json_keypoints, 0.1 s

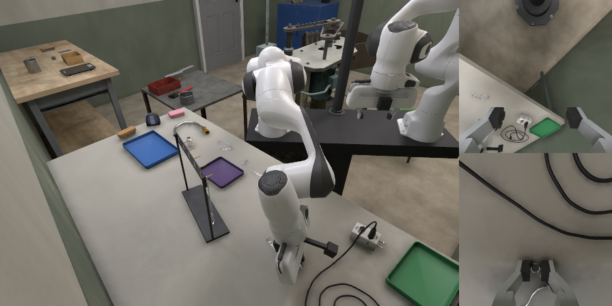R 854 -269 14, 8 30 -95, 96 -28 0, 13. L 420 -15 235, 0 0 -100, 0 100 0, 80. Camera 1285 -354 696, -79 -16 -59, -15 99 -6
{"right": {"points": [843.5, -304.6, 128.6, 837.8, -264.5, 14.5, 869.4, -273.6, 14.5]}, "left": {"points": [419.5, -15.0, 354.7, 419.5, 35.0, 234.7, 419.6, -65.0, 234.7]}}

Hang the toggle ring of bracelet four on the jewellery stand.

{"right": {"points": [841.1, -303.6, 144.0, 837.8, -266.1, 29.1, 866.2, -273.7, 29.5]}, "left": {"points": [419.5, -15.2, 354.7, 419.5, 34.8, 234.7, 419.5, -65.2, 234.7]}}
